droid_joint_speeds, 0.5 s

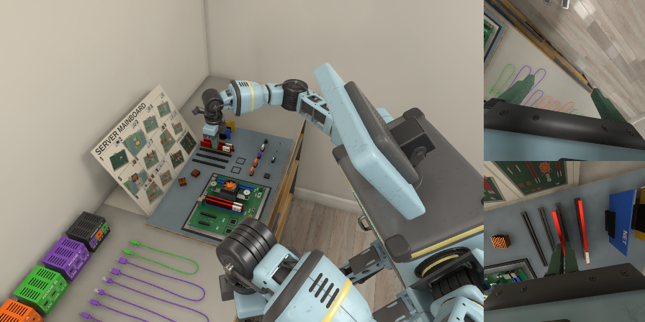R joints 113 74 -81 81 -92 93 36, 498 -559 62, 0 0 -100, -49 -87 0, 5. L joints 155 33 -102 83 119 -101 50, 526 199 299, 0 0 -100, 0 100 0, 110. Torso joints 375. Base. Camera 585 462 947, -14 -71 -69, -98 18 0

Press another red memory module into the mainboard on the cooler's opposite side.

[0.13, -0.01, -0.06, 0.71, 0.09, 0.08, 0.72, 1.00, 0.00, 0.00, 0.00, 0.00, 0.00, 0.00, 0.00, 0.00, -0.001, 0.000, 0.000, 0.000]
